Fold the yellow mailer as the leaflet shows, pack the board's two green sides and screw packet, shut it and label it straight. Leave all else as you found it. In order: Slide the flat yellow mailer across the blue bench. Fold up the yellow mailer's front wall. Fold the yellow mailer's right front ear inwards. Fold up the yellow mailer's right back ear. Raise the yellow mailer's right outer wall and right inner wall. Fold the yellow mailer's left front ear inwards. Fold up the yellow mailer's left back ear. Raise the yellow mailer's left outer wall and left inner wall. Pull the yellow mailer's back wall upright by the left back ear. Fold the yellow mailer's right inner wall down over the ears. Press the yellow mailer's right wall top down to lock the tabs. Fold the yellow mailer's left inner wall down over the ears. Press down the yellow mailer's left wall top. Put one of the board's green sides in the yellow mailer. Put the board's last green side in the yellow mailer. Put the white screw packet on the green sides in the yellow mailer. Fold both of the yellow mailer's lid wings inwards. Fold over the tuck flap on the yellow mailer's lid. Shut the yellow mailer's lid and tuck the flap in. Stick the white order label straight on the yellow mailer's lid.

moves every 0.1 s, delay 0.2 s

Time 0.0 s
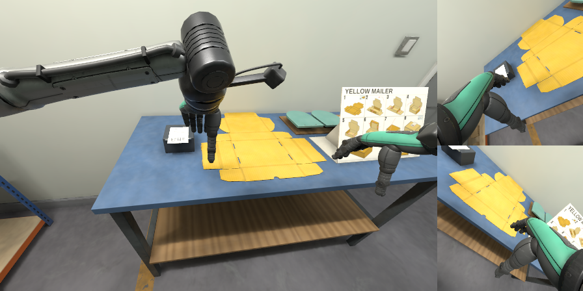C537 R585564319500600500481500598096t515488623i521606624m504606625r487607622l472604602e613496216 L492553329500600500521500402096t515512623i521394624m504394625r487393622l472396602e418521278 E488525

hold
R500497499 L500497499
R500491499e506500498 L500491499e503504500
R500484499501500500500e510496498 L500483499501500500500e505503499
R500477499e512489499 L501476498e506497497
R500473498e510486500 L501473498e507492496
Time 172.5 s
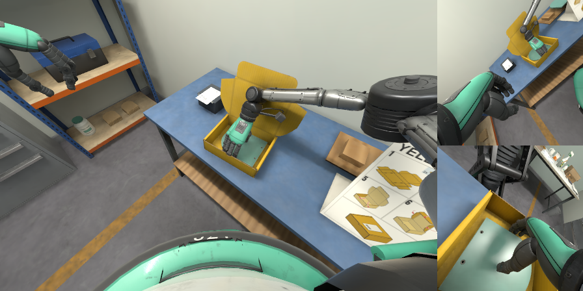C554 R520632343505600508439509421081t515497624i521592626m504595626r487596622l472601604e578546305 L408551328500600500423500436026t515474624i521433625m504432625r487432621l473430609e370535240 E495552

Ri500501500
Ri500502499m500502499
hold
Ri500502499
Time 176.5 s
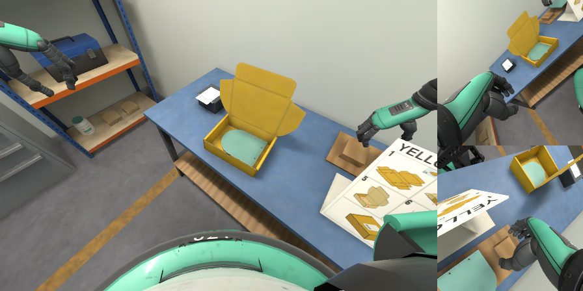C554 R628597324543589483416546528064t515508624i521587626m504587625r487587622l472588609e626532247 L408551328500600500423500436026t515474624i521433625m504432625r487432621l473430609e370535240 E495552

R546524498501516498500
R542522498500514498500
R534518499501512499500
R520510500501507499500
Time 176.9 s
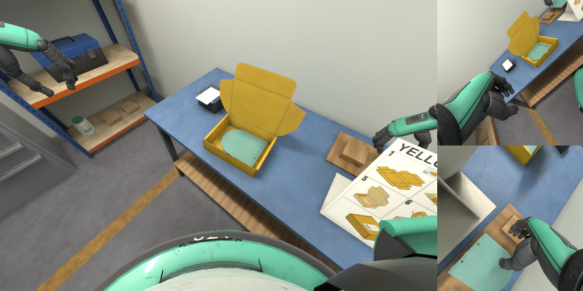C554 R648607323539588473426548548064t515508624i521587626m504587625r487587622l472588609e625532251 L408551328500600500423500436026t515474624i521433625m504432625r487432621l473430609e370535240 E495552

hold
R500500500
hold
R500502499500500500500
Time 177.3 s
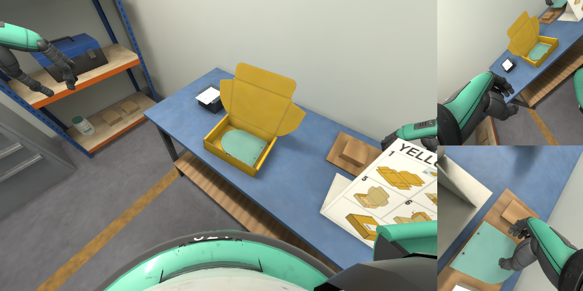C554 R657612322537588469433548556064t515508624i521587626m504587625r487587622l472588609e624532255 L408551328500600500423500436026t515474624i521433625m504432625r487432621l473430609e370535240 E495552

R501513498501500501500
R502524496501500502500
R503528496501500502500
R502526497
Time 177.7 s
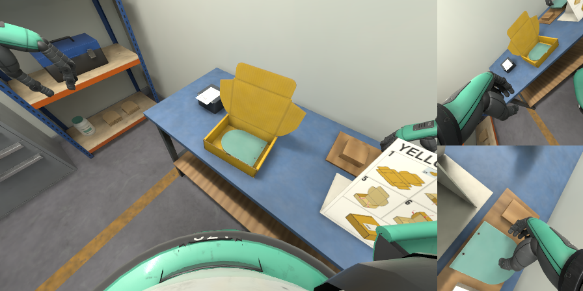C554 R657614322537588469433548556064t515508624i521587626m504587625r487587622l472588609e624533255 L408551328500600500423500436026t515474624i521433625m504432625r487432621l473430609e370535240 E495552

R501521498501500501500
R500517499
R501512498
R503508497499500498500
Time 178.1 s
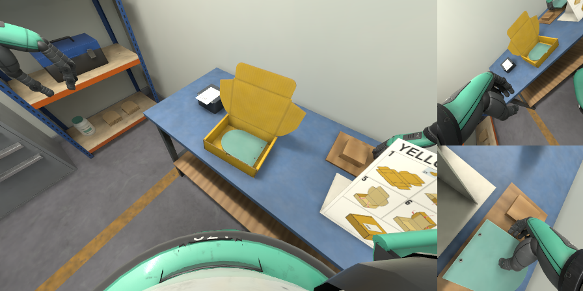C554 R658624321535589470432546557064t515508624i521587626m504587625r487587622l472588609e623534259 L408551328500600500423500436026t515474624i521433625m504432625r487432621l473430609e370535240 E495552

R504504497496500494500
R504501497492500490500
R502498499490500488500
R500497500489500486500
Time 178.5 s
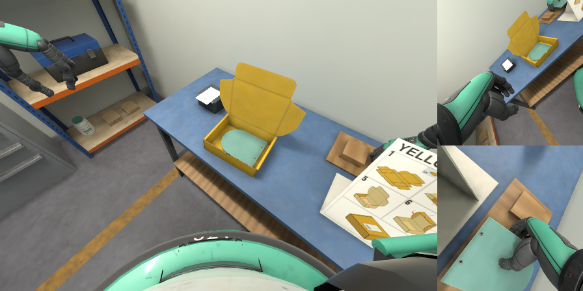C554 R659628319538587468433549556064t515508624i521587626m504587625r487587622l472588609e622535261 L408551328500600500423500436026t515474624i521433625m504432625r487432621l473430609e370535240 E495552

R499497501488500486500
R498497501489500487500
R499498501493500491500
hold
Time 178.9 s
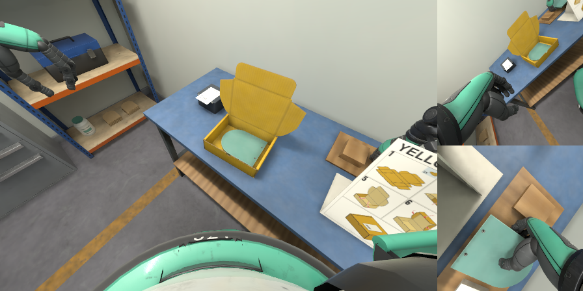C554 R660627319551575458443566548064t515508624i521587626m504587625r487587622l472588609e621535265 L408551328500600500423500436026t515474624i521433625m504432625r487432621l473430609e370535240 E495552

R500499500
hold
hold
hold
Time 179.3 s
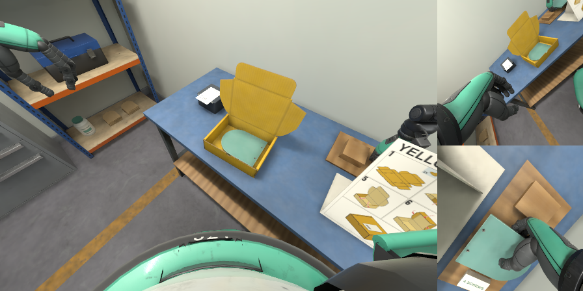C554 R660626319558565451450576542064t515508624i521587626m504587625r487587622l472588609e620535267 L408551328500600500423500436026t515474624i521433625m504432625r487432621l473430609e370535240 E495552

R499501501499500499500t500506500i500496500m500495500r500495500l500495500
R498502501498500498500
R497502502497500497500i500496500m500495500r500495500l500495500
R498501502498500497500t500504500i500496500m500495500r500495500l500496500
R498502502498500497500t500504500i500495500m500495500r500495500l500495500
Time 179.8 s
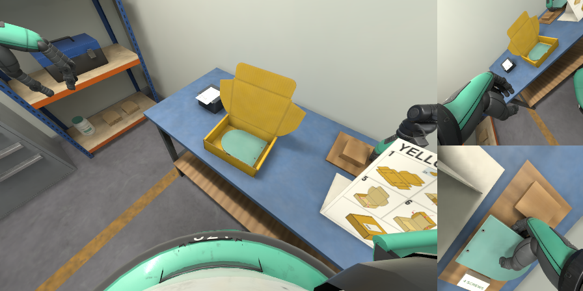C554 R660626319559564451451577541057t515512624i521584626m504583625r487583622l472584609e619535268 L408551328500600500423500436026t515474624i521433625m504432625r487432621l473430609e370535240 E495552

R498502501498500498500t500504500i500495500m500495500r500495500l500495500
R497502502497500498500t500504500i500495500m500495500r500495500l500495500
R498502502497500497500t500504500i500494500m500495500r500495500l500495500
Ri500494500m500495500r500494500l500495500
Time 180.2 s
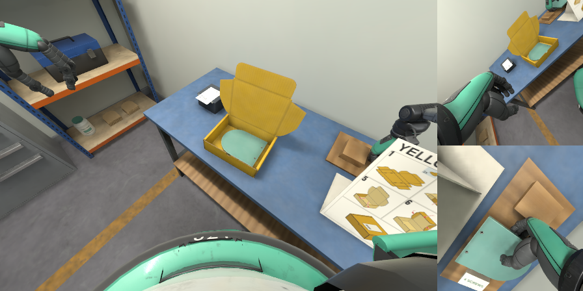C554 R659627320561560449454580539047t515516624i521579626m504578625r487578622l472579609e618536271 L408551328500600500423500436026t515474624i521433625m504432625r487432621l473430609e370535240 E495552

Rt500504500i500494500m500495500r500494500l500495500
Rt500504500i500494500m500495500r500494500l500499500
Rt500504500i500494500m500495500r500494500l500501500
Rt500504500i500494500m500495500r500494500
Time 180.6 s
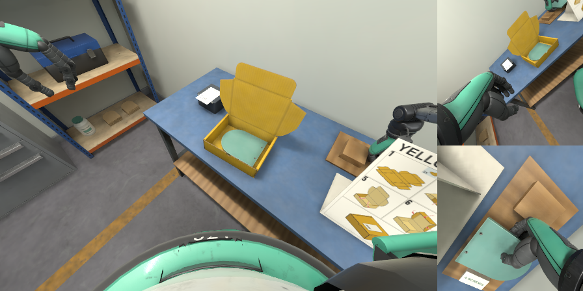C554 R659628320563557447456582537037t515520624i521572626m504571625r487571622l472573609e617537273 L408551328500600500423500436026t515474624i521433625m504432625r487432621l473430609e370535240 E495552

Rt500504500i500494500m500495500r500494500
Rt500504500i500499500m500495500r500494500
Rt500504500m500495500r500494500
Rt500505500m500495500r500499499
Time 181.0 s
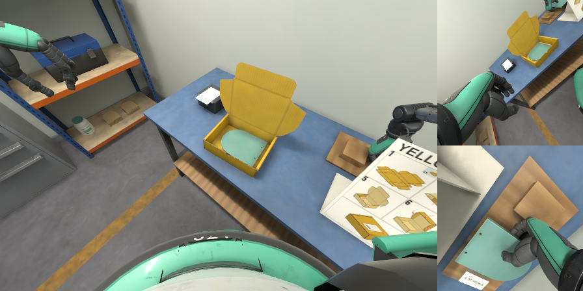C554 R659628320563557447456582537026t515525624i521565626m504565625r487564622l472574609e617537273 L408551328500600500423500436026t515474624i521433625m504432625r487432621l473430609e370535240 E495552

Rt500505500m500495500
Rt500504500i500501500m500495500
Rt500502500m500499500
Rt500507498i500494499m500498499r500499500
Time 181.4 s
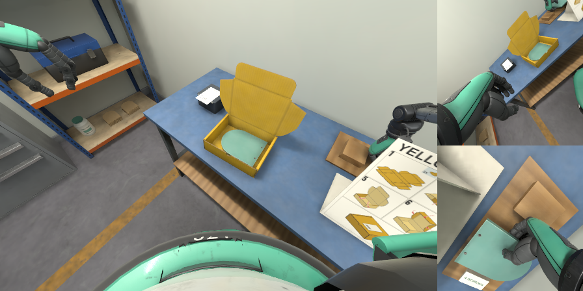C554 R659628320563557447456582537019t515529624i521566626m504560625r487561622l472574609e617537273 L408551328500600500423500436026t515474624i521433625m504432625r487432621l473430609e370535240 E495552

Rt501515495i500490497m500496497r500498500l500499500
Rt502520493i500487496m500494497r500497499
Ri500491497m500493496r501496499
R499498500m500492497r501495498l500499500
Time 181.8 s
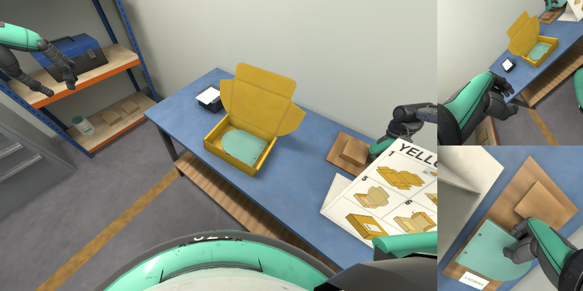C554 R659628320563557447456582537013t515533624i521562625m504559626r487562622l472574609e617537273 L408551328500600500423500436026t515474624i521433625m504432625r487432621l473430609e370535240 E495552

R501491499r501496499
R502483498i499494498m501493497
R504476497t502518494m501493497r500497499l500499500
R504471496
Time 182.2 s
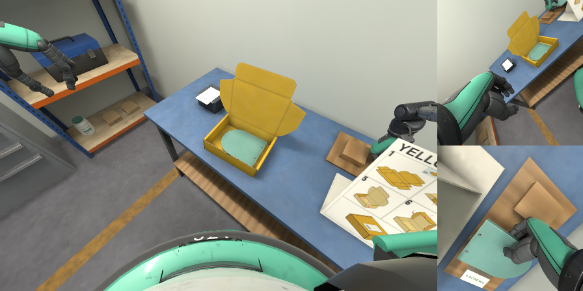C554 R659625320563557447456582536009t515534623i521559624m503558625r488560621l472573609e618536272 L408551328500600500423500436026t515474624i521433625m504432625r487432621l473430609e370535240 E495552

R505466496
R504462497i500493498m500492496l501499500
R502455499
R497450502500499499500
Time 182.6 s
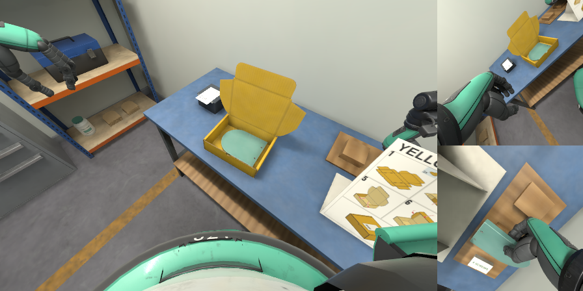C554 R661613319563558447456582537007t516537623i520559624m504558625r488558620l472572609e621533266 L408551328500600500423500436026t515474624i521433625m504432625r487432621l473430609e370535240 E495552

R485451510500496499500
R473455517499493499500t499515494i500492498l500499500
R465460524499491500500
R461464526499490500500
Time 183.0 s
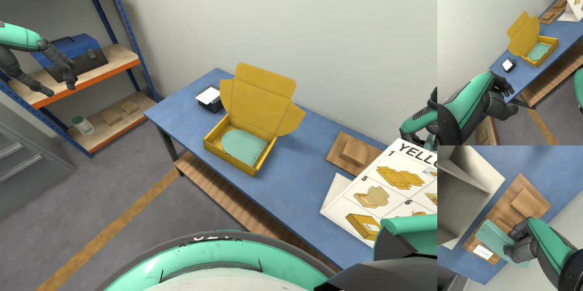C554 R657594321565558450455582536007t517536623i520559624m503557624r488558620l473572609e623530260 L408551328500600500423500436026t515474624i521433625m504432625r487432621l473430609e370535240 E495552

R460465527499489499500
R460465527500489499500e492487519 Le500500501
R460465527500490500500e490485521
R460465526500490500500e488484524
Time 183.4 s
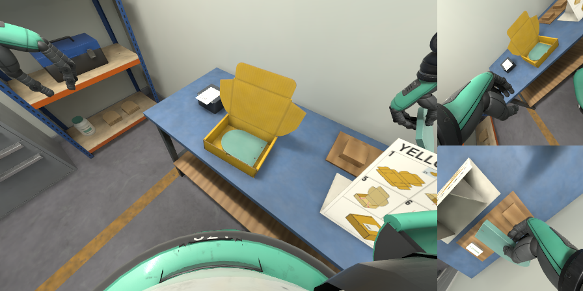C554 R644581330571557459451582529007t516536623i521559625m503557624r488558620l473571609e621527264 L408551328500600500423500436026t515474624i521433625m504432625r487432621l473430609e370535240 E495552

R458466523499489500500
R457465520500488499500
R455466514500488499500
R453466507500488500500
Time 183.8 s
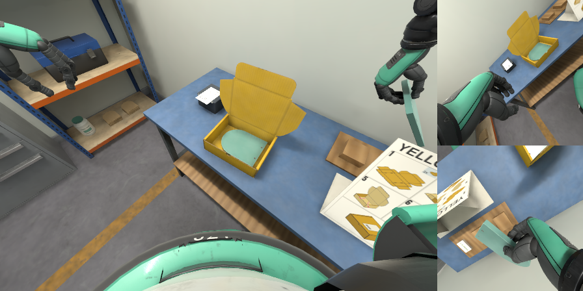C554 R625565342577557472446582520007t516536623i521559625m503557624r488558620l473571609e617521272 L408551328500600500423500436026t515474624i521433625m504432625r487432621l473430609e370535240 E495552

R451468498500487500500t498516494m501492497l500499500
R450470490500486500500
R450473482500486500500e497488500
R452475475499486500500
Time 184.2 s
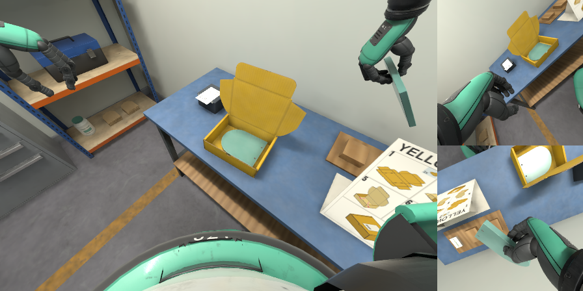C554 R606552345581557487444582510007t516536623i521559625m504557625r488558620l473571609e613516277 L408551328500600500423500436026t515474624i521433625m504432625r487432621l473430609e370535240 E495552

R453478470499487499500
R454479468500487500500e497484497
R454480467500487500500e495474494
R454480466500487500500e491468494
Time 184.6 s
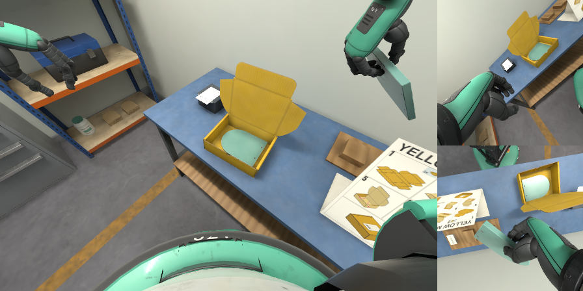C554 R588543337582557502443582500007t516536623i521559624m504557625r488558620l473570609e613512277 L408551328500600500423500436026t515474624i521433625m504432625r487432621l473430609e370535240 E495552

R454481466499487500500e488467495
R454482467499487500500e485470499
R452485469499486500500e482474504
R450491472500485500500e479478509
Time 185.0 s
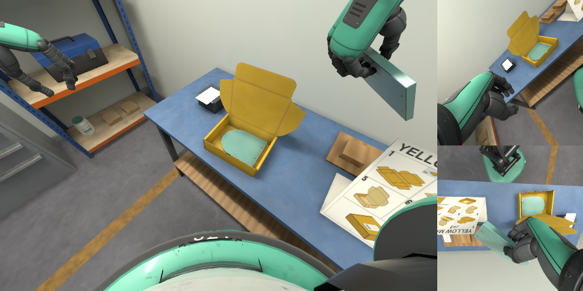C554 R567534322580556520445583487007t515536623i521559624m504557625r488558620l473570609e609501275 L408551328500600500423500436026t515474624i521433625m504432625r487432621l473430609e370535240 E495552

R448503480500484501500e475481514
R449516488499483501500e471485519
R454529499499482500500e471492523
R460539509499483500500e473499525
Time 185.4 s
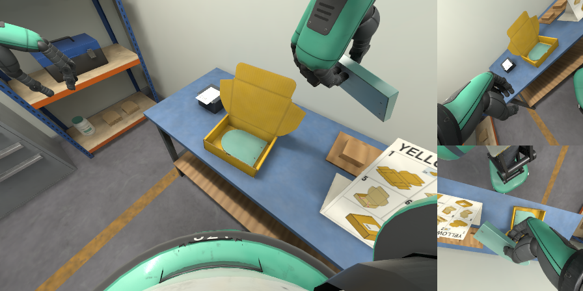C554 R546532313574556537450583476007t515536623i521559624m504557625r488558620l473570609e601491278 L408551328500600500423500436026t515474624i521433625m504432625r487432621l473430609e370535240 E495552

R468545516500485501500e476506525
R473548520500487501500e479513526
R475549521500487501500e480520527
R475550522500488501500e479522526
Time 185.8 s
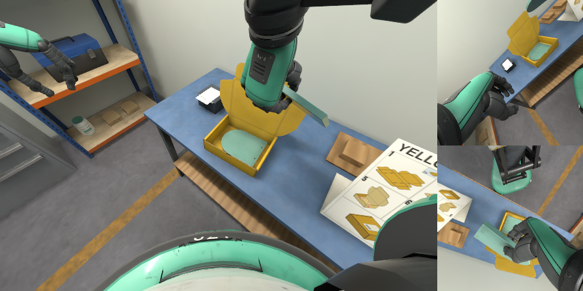C554 R530548317564555553457583465007t515536623i521559624m504557625r488558620l473570609e590490288 L408551328500600500423500436026t515474624i521433625m504432625r487432621l473430609e370535240 E495552

R475549522500487501500e478520523
R475548522500487501500e477519521
R478543519500489501500e479517517
R482536516500491501500
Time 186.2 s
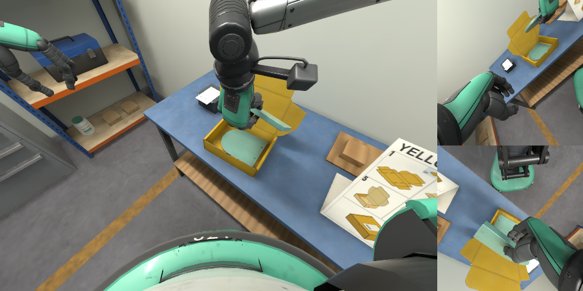C554 R521565325556556562463583458007t515536623i521559624m504557625r488558620l473570609e580497298 L408551328500600500423500436026t515474624i521433625m504432625r487432621l473430609e370535240 E495552

R490522510500494501500
hold
R500501500
hold
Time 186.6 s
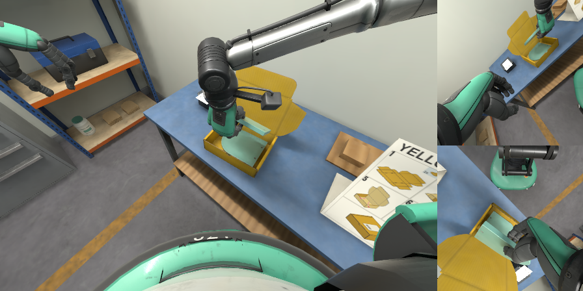C554 R514580332547556568469583453007t515536624i521559624m504557625r488558620l473570609e573504304 L408551328500600500423500436026t515474624i521433625m504432625r487432621l473430609e370535240 E495552

R501501501
R505510510
R510522520
R513533523499500501500
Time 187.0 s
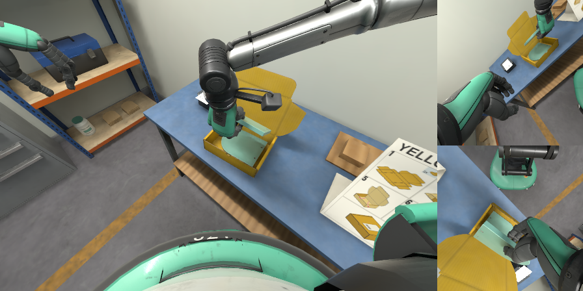C554 R514581333546556568469583453007t515536623i521559624m504557625r488558620l473570609e573504304 L408551328500600500423500436026t515474624i521433625m504432625r487432621l473430609e370535240 E495552

R513538520498500502500
R510539515497500503500
R507537511496500503500e501517504
R505530507497500502500e499514503
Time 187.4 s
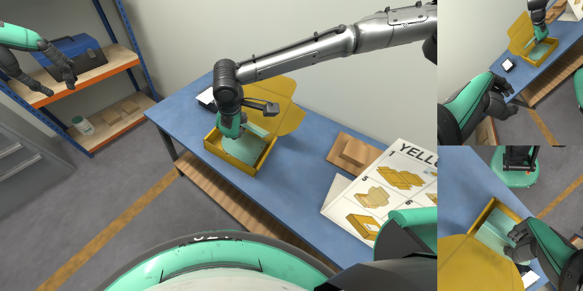C554 R519595341546559567467581452007t515536623i521559624m504557625r488558620l473570609e575511306 L408551328500600500423500436026t515474624i521433625m504432625r487432621l473430609e370535240 E495552

R504522506497499502500e501513502
R503519503496499503500e503512501
R501520501494500505500
R499520498491500507500
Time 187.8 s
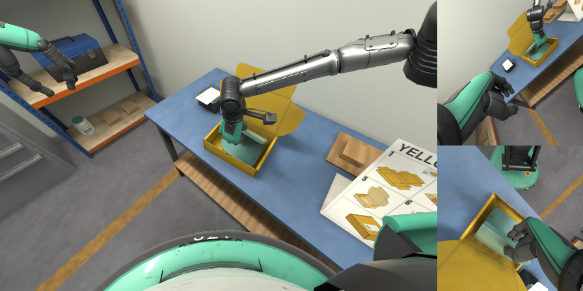C554 R521607345544564564465577447007t515536623i521559624m504557625r488558620l473570609e575518307 L408551328500600500423500436026t515474624i521433625m504432625r487432621l473430609e370535240 E495552

R497521495488500508500t498516494i500494498m501491496l500499500
R496521494487500510500
R497521496487500510500t499514495m501489495
R499513498491500507500t499513496i499491497r500496499l500499500
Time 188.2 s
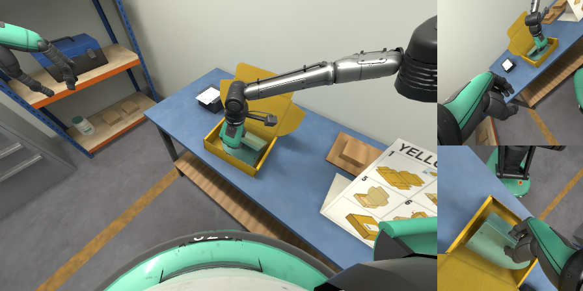C554 R520615344538574556459567439007t515537623i521559625m504558626r488559621l473570609e577524307 L408551328500600500423500436026t515474624i521433625m504432625r487432621l473430609e370535240 E495552

hold
R501502500t500512496i499488496m500487493r501493497
hold
R501503501497500501500t501509497i500492497m500491495r501495498l500499500
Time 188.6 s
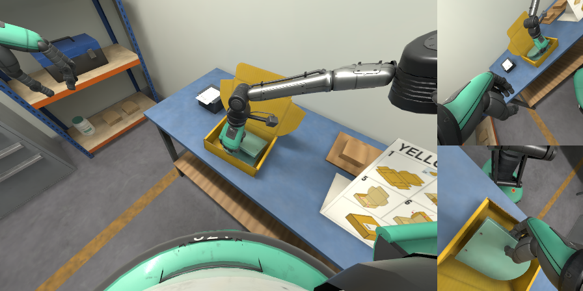C554 R519621342531583546453556431008t514537623i521562625m505559627r487562622l472569609e579530307 L408551328500600500423500436026t515474624i521433625m504432625r487432621l473430609e370535240 E495552

R501506501493500504500t500504499i500498499m500497498r500499500
R502510501490500507500t500500501i500501500m501501500r499501500l500501500
R503510502490500507500t500499500i500501500m501502500r499502500l500502500
R502507502492500506500t500499500i499500500m501502500r500501499l500503500
R501506501494500505500i500499499m500501499r500501499l500504500
